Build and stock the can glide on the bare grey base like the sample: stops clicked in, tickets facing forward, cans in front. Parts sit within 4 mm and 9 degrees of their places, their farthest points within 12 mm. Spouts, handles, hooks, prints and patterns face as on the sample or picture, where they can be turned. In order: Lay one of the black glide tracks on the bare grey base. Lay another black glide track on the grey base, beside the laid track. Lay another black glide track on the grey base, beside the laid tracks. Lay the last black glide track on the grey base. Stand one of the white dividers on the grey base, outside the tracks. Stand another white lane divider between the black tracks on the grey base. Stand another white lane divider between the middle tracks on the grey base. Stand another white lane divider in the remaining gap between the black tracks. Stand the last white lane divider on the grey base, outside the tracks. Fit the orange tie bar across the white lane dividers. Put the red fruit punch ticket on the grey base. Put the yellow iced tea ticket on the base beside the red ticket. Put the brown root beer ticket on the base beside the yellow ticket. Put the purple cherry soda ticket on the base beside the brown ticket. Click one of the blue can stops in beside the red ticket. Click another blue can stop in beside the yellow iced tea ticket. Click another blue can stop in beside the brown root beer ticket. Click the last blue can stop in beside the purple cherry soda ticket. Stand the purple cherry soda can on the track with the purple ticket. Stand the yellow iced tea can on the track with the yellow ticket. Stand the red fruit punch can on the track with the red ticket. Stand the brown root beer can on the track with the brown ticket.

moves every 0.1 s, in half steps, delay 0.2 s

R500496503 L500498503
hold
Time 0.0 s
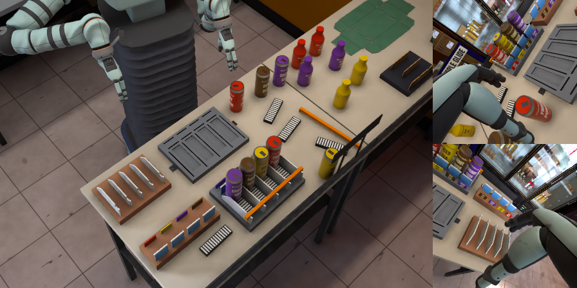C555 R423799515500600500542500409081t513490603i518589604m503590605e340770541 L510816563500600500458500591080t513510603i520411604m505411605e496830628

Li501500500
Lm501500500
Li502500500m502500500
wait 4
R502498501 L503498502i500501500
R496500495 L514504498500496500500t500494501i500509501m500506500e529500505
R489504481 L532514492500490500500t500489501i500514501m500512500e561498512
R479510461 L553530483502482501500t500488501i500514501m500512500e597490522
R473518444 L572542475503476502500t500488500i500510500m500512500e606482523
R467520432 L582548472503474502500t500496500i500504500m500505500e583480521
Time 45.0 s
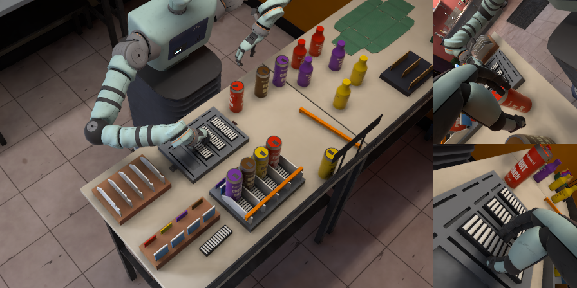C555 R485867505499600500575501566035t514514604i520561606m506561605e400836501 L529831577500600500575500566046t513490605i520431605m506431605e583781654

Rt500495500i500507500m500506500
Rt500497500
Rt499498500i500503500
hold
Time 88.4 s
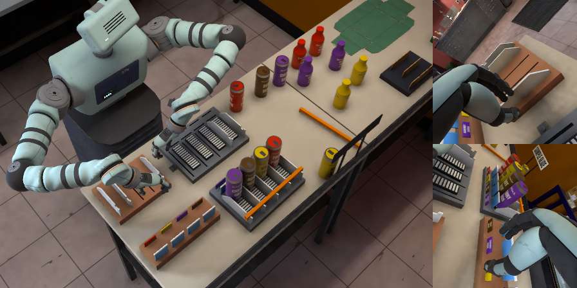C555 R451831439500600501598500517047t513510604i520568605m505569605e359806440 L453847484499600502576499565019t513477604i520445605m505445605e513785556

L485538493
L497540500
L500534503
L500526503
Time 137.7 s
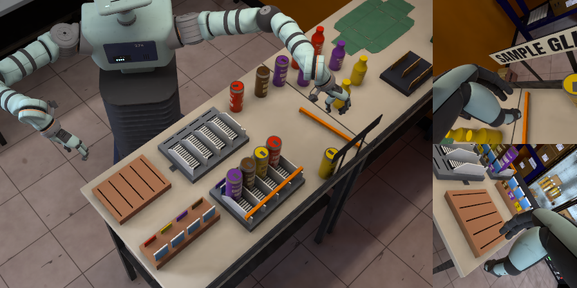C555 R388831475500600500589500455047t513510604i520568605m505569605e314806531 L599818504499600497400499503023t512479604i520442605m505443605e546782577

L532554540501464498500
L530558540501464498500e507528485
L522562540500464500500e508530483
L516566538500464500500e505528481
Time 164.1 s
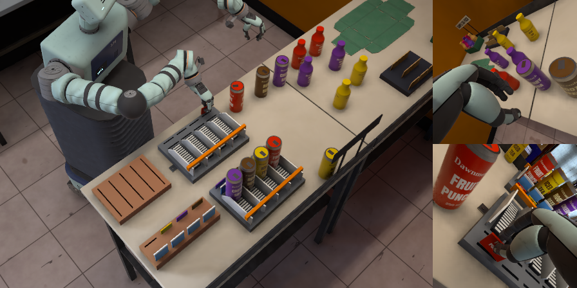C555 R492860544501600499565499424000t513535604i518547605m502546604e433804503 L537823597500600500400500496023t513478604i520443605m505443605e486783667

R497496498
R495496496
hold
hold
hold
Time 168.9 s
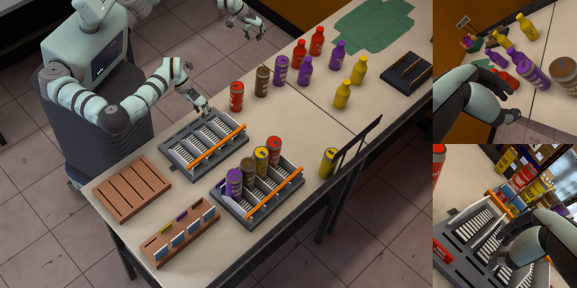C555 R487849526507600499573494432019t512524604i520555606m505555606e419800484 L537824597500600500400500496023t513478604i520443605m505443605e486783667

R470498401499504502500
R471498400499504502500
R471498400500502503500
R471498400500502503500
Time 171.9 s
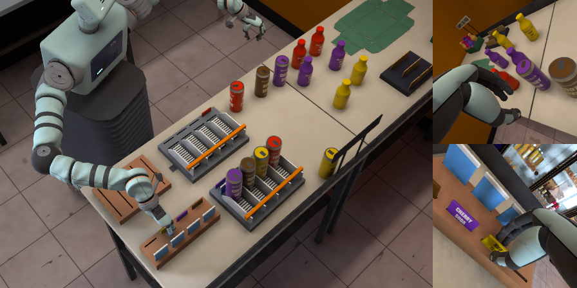C555 R459863423500600500565500424019t512524604i520555606m505555606e371813459 L536823597500600500400500496023t513478604i520443605m505443605e486783667

Rt500506500i499497500m498495499
hold
Rt501506500i499496500m499495499
Rt501507499i499495499m500495499
Rt502508499i499495499m500495499
Rt501507499i499495499m500495499
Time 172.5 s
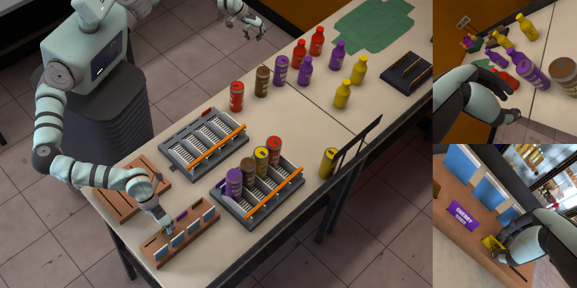C555 R459863423500600500565500424010t513529604i519552606m503550605e371813459 L536823597500600500400500496023t513478604i520443605m505443605e486783667

Rt501507498i500495499m500495498
Rt501510497i500495499m501494498
Rt501512496i500494498m501494497
Rt501512495i499493497m501493496
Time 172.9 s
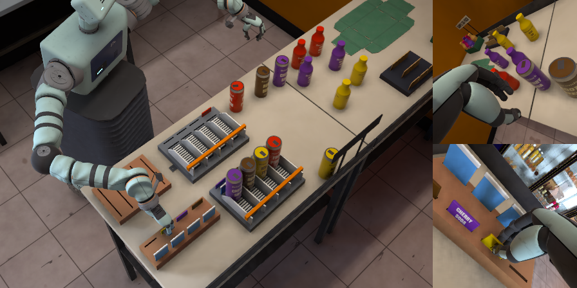C555 R459863423500600500565500424001t514534604i518547605m503547604e371813459 L536823597500600500400500496023t513478604i520443605m505443605e486783667

Rt501513495
Rt500514494i499493497
R499494502
R499480502
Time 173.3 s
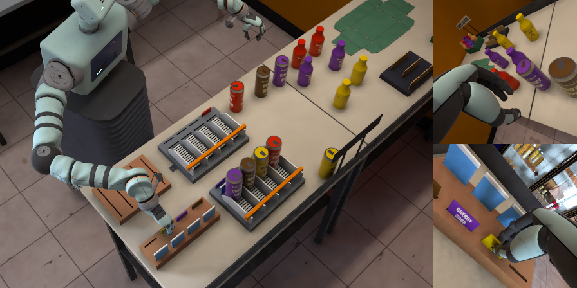C555 R459863423500600500565500424000t514534604i518546605m504546604e371813459 L536823597500600500400500496023t513478604i520443605m505443605e486783667

R499464504
R501444521
R506430542
R512438570
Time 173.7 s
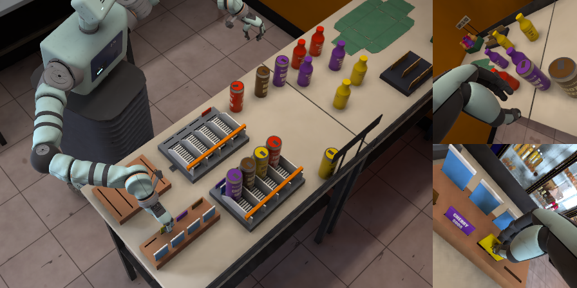C555 R459858424500600500565500424000t513535604i518546605m504546604e370812459 L536823597500600500400500496023t513478604i520443605m505443605e486783667

R516458591e513478503
R517474599e518482503
R518484602e525490504
R519488603e534490506
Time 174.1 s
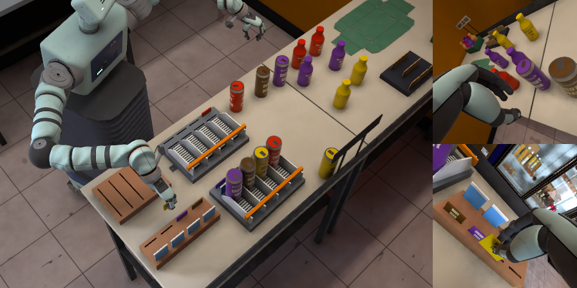C555 R462847440500600499565499424000t513535604i518546605m504546604e371806459 L536824597500600500400500496023t513478604i520443605m505443605e486783667

R518494605
R518494605
R519494603
R519496603
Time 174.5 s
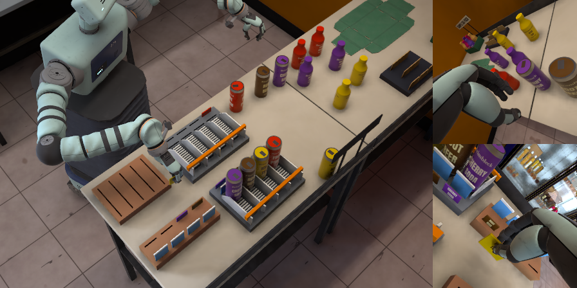C555 R467845463500600499565499424000t513535604i518546605m504546604e377803460 L536823597500600500400500496023t513478604i520443605m505443605e486783667

R518496605
R516494603
R518492605
R518494602
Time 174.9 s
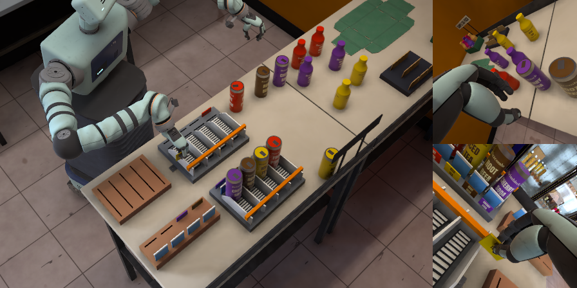C555 R471845486500600499565500424000t513535604i518546605m504546604e389801464 L537823597500600500400500496023t513478604i520443605m505443605e486783667

R518498602
R518502602
R518508602
R516520598
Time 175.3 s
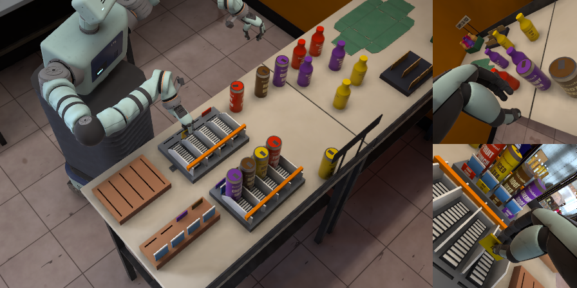C555 R476844508500600499565500424000t513535604i518546605m504546604e405796472 L537824597500600500400500496023t513478604i520443605m505443605e486783667

R513532591
R510546569
R506554545
R501544521
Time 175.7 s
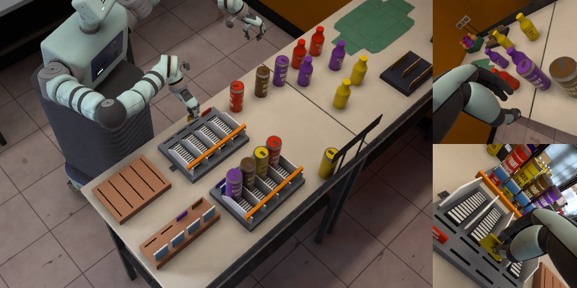C555 R480851529500600499565500424000t513535604i518546605m504546604e420794486 L537824597500600500400500496023t513478604i520443605m505443605e486783667

R498530506e509534502
R496514499
hold
hold
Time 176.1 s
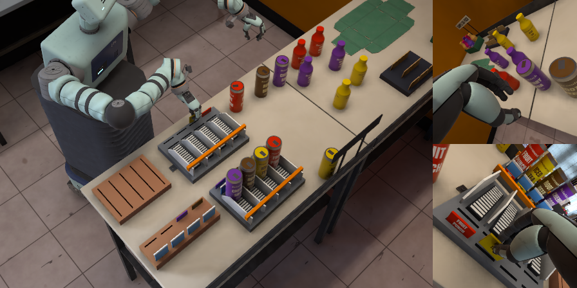C555 R480860534500600500565500424000t513535604i518546605m504546604e425800490 L537824597500600500400500496023t513478604i520443605m505443605e486783667

hold
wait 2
R497498498
hold
R496498499
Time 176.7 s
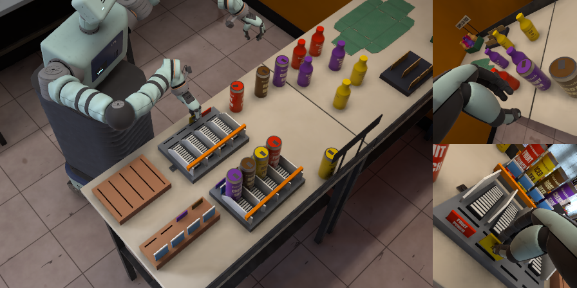C555 R480860533500600500565500424000t513535604i518546605m504546604e425801490 L537824597500600500400500496023t513478604i520443605m505443605e486783667

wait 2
R498498499498498499500
R496500499499492494500
R492502501500486490500
R494504501499490492500
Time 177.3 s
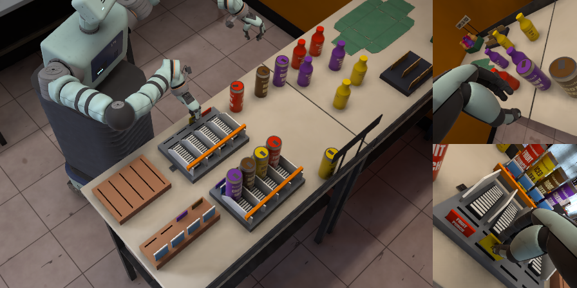C555 R480860533500600499566499425000t513535604i518546605m504546604e425801490 L537824597500600500400500496023t513478604i520443605m505443605e486783667

R497506500500496497500
R497506500
R497506500
R497506500
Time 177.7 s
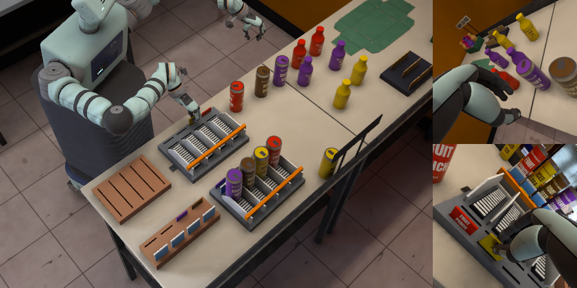C555 R480862533505600499571496429000t513535604i518546605m504546604e423804487 L536823597500600500400500496023t513478604i520443605m505443605e486783667

R497504498
R497504498
R497506500
R497506500
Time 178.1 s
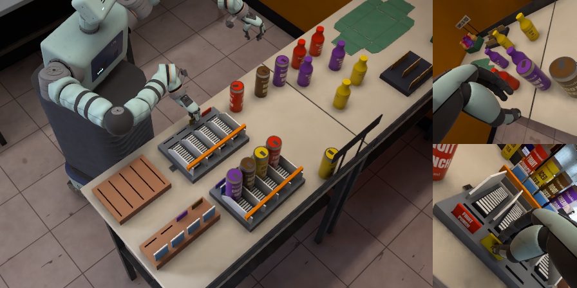C555 R480864533505600499571496430000t513535604i518546605m504546604e423805487 L537824597500600500400500496023t513478604i520443605m505443605e486783667

R497506500
hold
hold
hold
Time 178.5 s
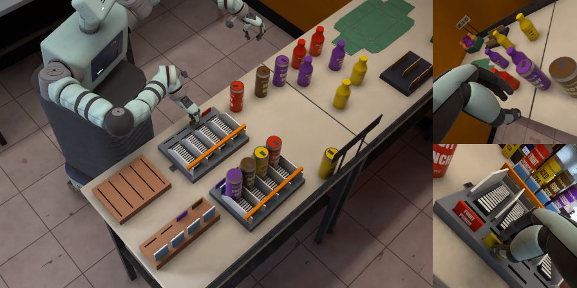C555 R480865533505600499571496429000t513535604i518546605m504546603e424806487 L537823597500600500400500496023t513478604i520443605m505443605e486783667

Rt500510496i500495498m500495498
Rt500504499i500498499m500498499
Rt500499500i500501500m500501500
Rt500499500i500501500
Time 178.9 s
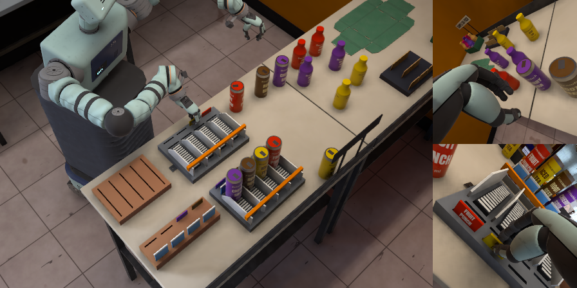C555 R480865533505600499571496429000t513535604i518546605m504546603e424807487 L537824597500600500400500496023t513478604i520443605m505443605e487783667

Rt500498500i500502500m500502500
Rt500498500i499503500m500503500
Rt500496500i499504500m500504500
Rt500496500i500503500
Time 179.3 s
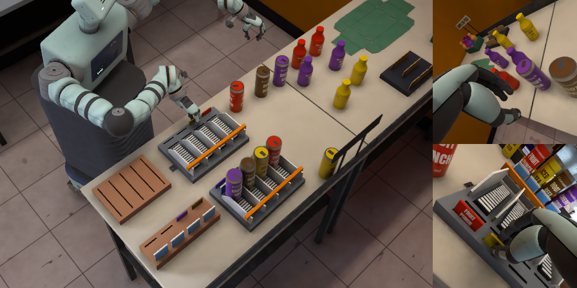C555 R480866533505600499571496429003t514532604i518548605m504547603e424807487 L537824597500600500400500496023t513478604i520443605m505443605e486783667

Rt500495500i501502500m500502501
Ri502501500m501502501
Rt499498500m501502501
Rt499499500i502501501
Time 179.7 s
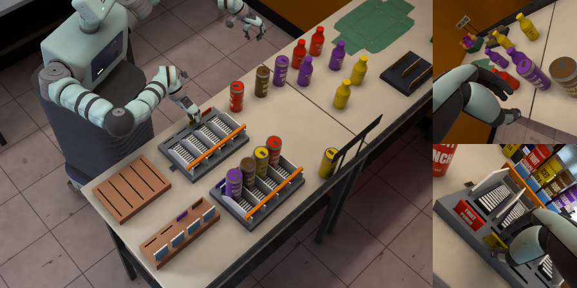C555 R480866533505600499571496430010t513529604i517552605m504551603e424807487 L537824597500600500400500496023t513478604i520443605m505443605e486783667

Rm500501501
Rt500499500
hold
R496494499t500497500i500502500m500502500
R496482499
R497466498
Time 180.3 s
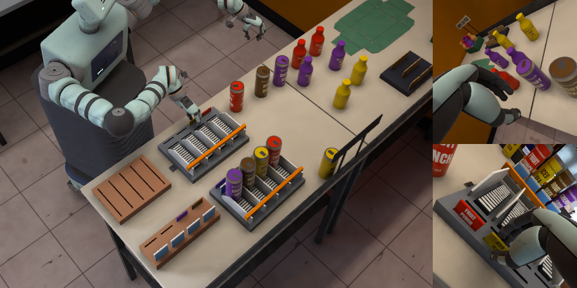C555 R480866533505600499571496430015t513526604i520553606m505553605e424807487 L537824597500600500400500496023t513478604i520443605m505443605e486783667

R498442486
R500426470499502502500
R501432443
R501450417502502501500
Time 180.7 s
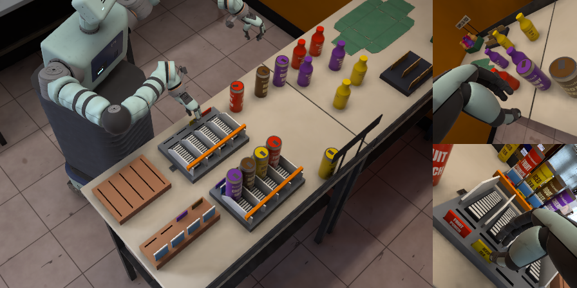C555 R480856531505600499571496429019t512523604i520555606m505555605e422802486 L537824597500600500400500496023t513478604i520443605m505443605e486783667

R502470403502502501500
R501484397499502502500e451522455
R501492397499504502500e452528458
R501498400
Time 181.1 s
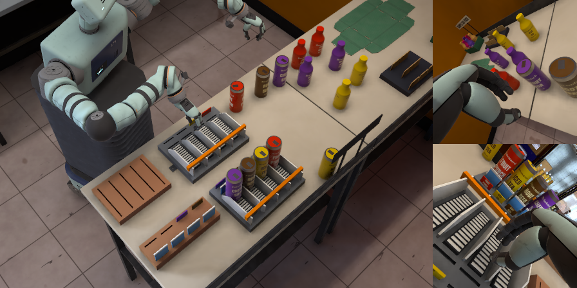C555 R481847513503600500570497428019t512523604i520555606m505555605e412798477 L537824597500600500400500496023t513478604i520443605m505443605e486783667

R502502398500502500500
R502502398500502500500
R501502397499502502500
R500502399499502502500
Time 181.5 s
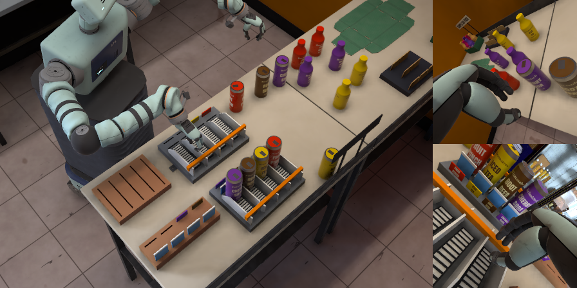C555 R482847493502600500569498427019t512523604i520555606m505555605e401803469 L537824597500600500400500496023t513478604i520443605m505443605e486783667

R501500400500504500500
R502502398
R504506400500502500500
R502510403499502502500
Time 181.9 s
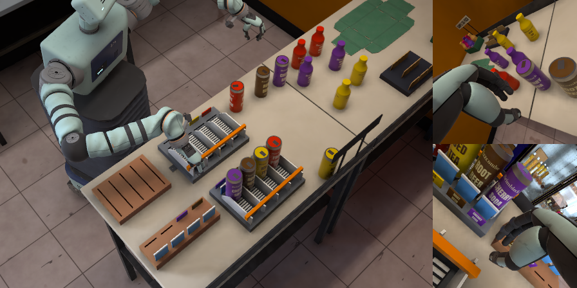C555 R483848467501600500567500426019t512523604i520555606m505555605e394807465 L536823597500600500400500496023t513478604i520443605m505443605e486783667

R501522420
R501534440498502499500
R500538467
R499538489
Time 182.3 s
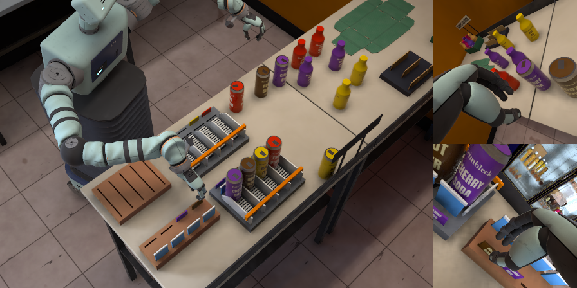C555 R483852449500600501566501425019t512523604i520555606m505555605e392810464 L537823597500600500400500496023t513478604i520443605m505443605e486783667

R498534499
R498528503
R498512503
hold
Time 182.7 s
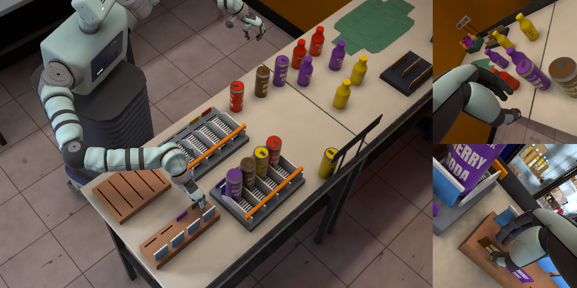C555 R484862444500600500566500425019t512523604i520555606m505555605e392815464 L536823597500600500400500496023t513478604i520443605m505443605e486783667

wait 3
R498498503
hold
R499496502
hold
hold
Rt500505500i498497500m498496500
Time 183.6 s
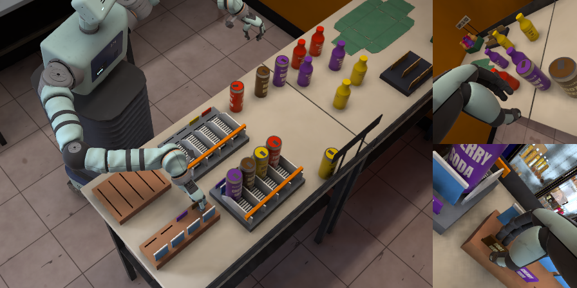C555 R484863445500600500566500425019t512523604i520555606m505555605e392816464 L536823597500600500400500496023t513478604i520443605m505443605e486783667

hold
Rt500505500i499497500m499495499
Rt501506500i499496500m500495499
Rt501507499i500495499m500495498
Rt501507499i499495499m500495499
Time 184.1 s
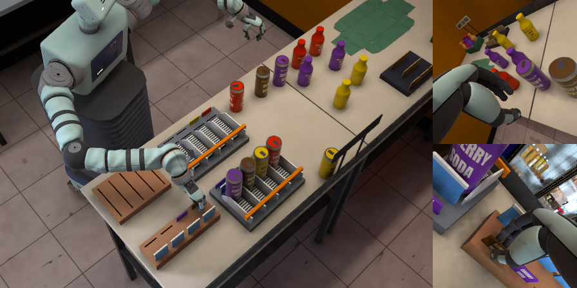C555 R484863445500600500566500425012t513528604i518552606m504551605e393816464 L536823597500600500400500496023t513478604i520443605m505443605e486783667

Rt501507498i499494498m500495498
Rt501508498i499495498
Ri500494498m500495498
Rt500508498m500495498
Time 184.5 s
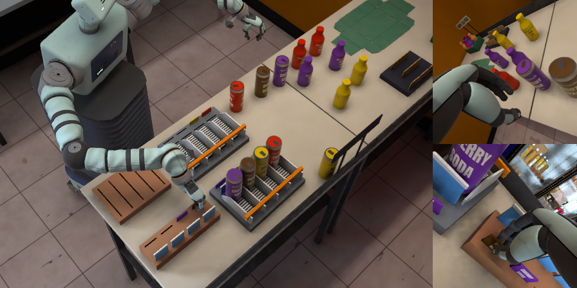C555 R484863445500600500566500425001t513533604i518547605m504546604e393816464 L536823597500600500400500496023t513478604i520443605m505443605e486783667

Rt500509498
Rt500511496i500495498m500494497
R497494500t500513495i500494498
R497480500
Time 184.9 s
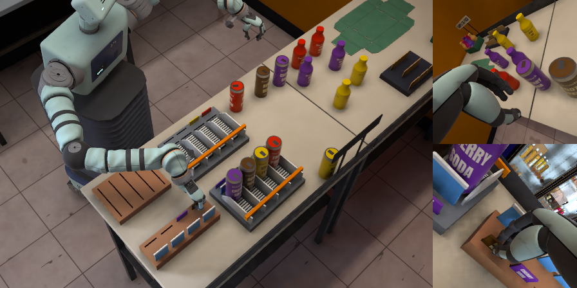C555 R484863445500600500566500425000t513533604i518546604m503545604e393816464 L536823597500600500400500496023t513478604i520443605m505443605e486783667

R496462505
R493442525
R489430550
R486440575e499462502
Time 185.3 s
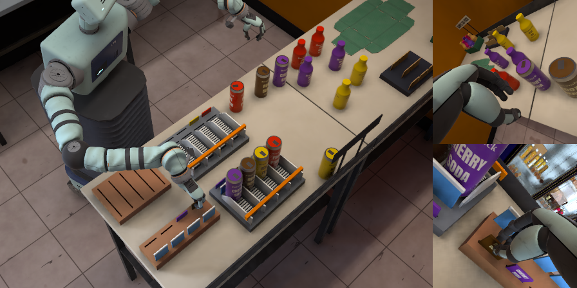C555 R483859445500600500566500425000t513534604i519546605m503545604e392814464 L537824597500600500400500496023t513478604i520443605m505443605e486783667

R479456593
R478472604
R480482605
R478486607
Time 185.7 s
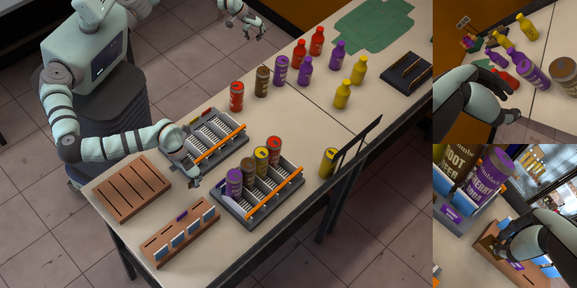C555 R481847460501600499566499425000t513534604i519546605m503545604e391806463 L536823597500600500400500496023t513478604i520443605m505443605e486783667

R478486607
R477490609
R477494609
R478500607
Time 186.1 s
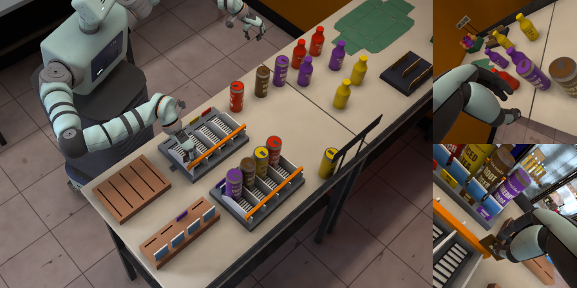C555 R476844483501600499566499425000t513534604i519546605m503545604e394801465 L537824597500600500400500496023t513478604i520443605m505443605e486783667

R478508607
R479522603
R479536593
R482548569502500501500
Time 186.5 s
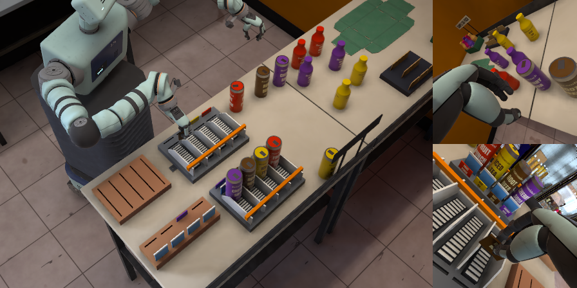C555 R472844504501600499566499425000t513534604i519546605m503545604e403796471 L537823597500600500400500496023t513478604i520443605m505443605e486783667

R489556544
R493548522
R495534506
R497516500
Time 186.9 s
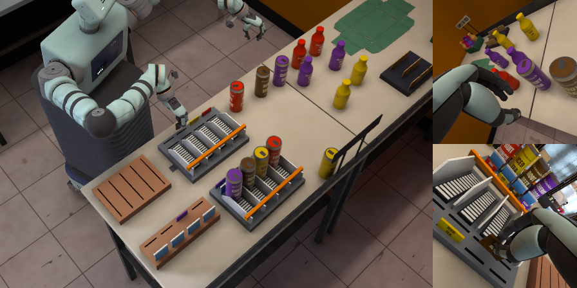C555 R469855523500600500565500424000t513534604i519546605m503545604e413797479 L537824597500600500400500496023t513478604i520443605m505443605e486783667

hold
hold
hold
hold
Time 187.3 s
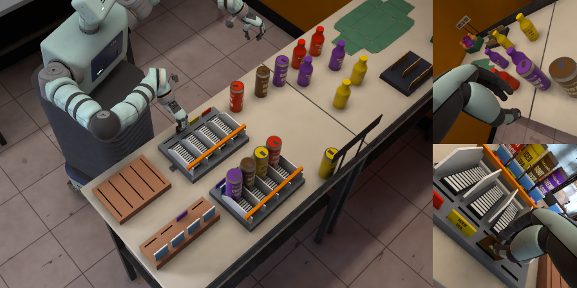C555 R469860524500600500566500424000t513534604i519546605m503545604e415800479 L537823597500600500400500496023t513478604i520443605m505443605e486783667

R497498498
hold
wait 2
R496498499500498497500
R496502499499496494500
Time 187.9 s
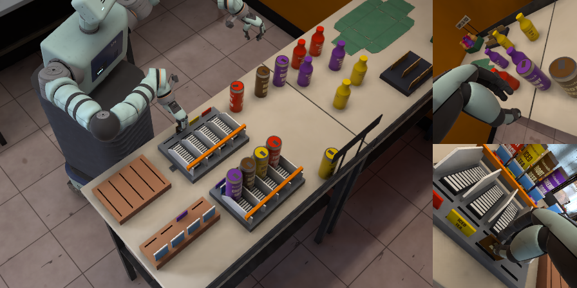C555 R469860523500600500566500425000t513534604i519546605m503545604e415800479 L537824597500600500400500496023t513478604i520443605m505443605e486783667

R498506499499496494500
R498506499
R497506500
R497506500
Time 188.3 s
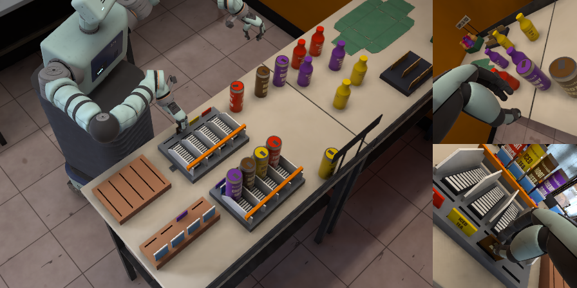C555 R469862523503600500567498426000t513534604i519546605m503545604e414801478 L537824597500600500400500496023t513478604i520443605m505443605e486783667

R497506500
R496508499
R497512498m501496499
R498514499
